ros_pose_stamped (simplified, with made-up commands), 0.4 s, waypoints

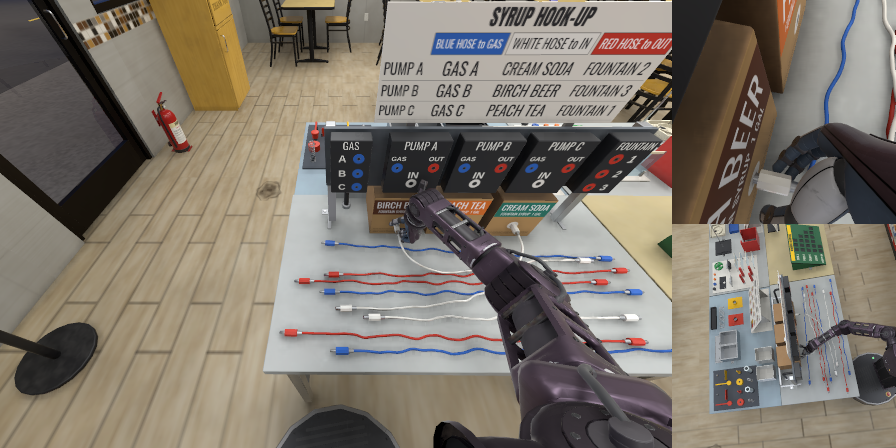R 607 -275 61, 58 47 -66, -26 -66 -70, 29, tips 12 19 104, 20 60 105, 5 61 105, -8 33 52, -18 34 48. Base. Head -9 49. Camera 129 -15 661, 65 -10 -75, -15 -99 0
pose: {position: {x: 0.6068, y: -0.2748, z: 0.0608}, orientation: {x: -0.880, y: 0.238, z: -0.239, w: 0.334}}
gripper: {position: 0.0288}
thumb: {thumb_x: 0.0117, thumb_y: 0.0191, thumb_z: 0.1042}
index: {index_x: 0.0204, index_y: 0.0603, index_z: 0.1051}
middle: {middle_x: 0.0049, middle_y: 0.0606, middle_z: 0.1052}
ring: {ring_x: -0.0082, ring_y: 0.0335, ring_z: 0.0522}
little: {little_x: -0.0184, little_y: 0.0337, little_z: 0.0481}
base: {forward: 0.0000, left: 0.0000, turn_left: 0.000}
head: {pan: -0.152, tilt: 0.848}

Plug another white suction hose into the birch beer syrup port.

pose: {position: {x: 0.5981, y: -0.2763, z: 0.0584}, orientation: {x: -0.887, y: 0.171, z: -0.244, w: 0.352}}
gripper: {position: 0.0284}
thumb: {thumb_x: 0.0127, thumb_y: 0.0191, thumb_z: 0.1042}
index: {index_x: 0.0205, index_y: 0.0602, index_z: 0.1050}
middle: {middle_x: 0.0048, middle_y: 0.0597, middle_z: 0.1052}
ring: {ring_x: -0.0082, ring_y: 0.0335, ring_z: 0.0553}
little: {little_x: -0.0175, little_y: 0.0328, little_z: 0.0496}
base: {forward: 0.0001, left: -0.0001, turn_left: 0.000}
head: {pan: -0.152, tilt: 0.847}
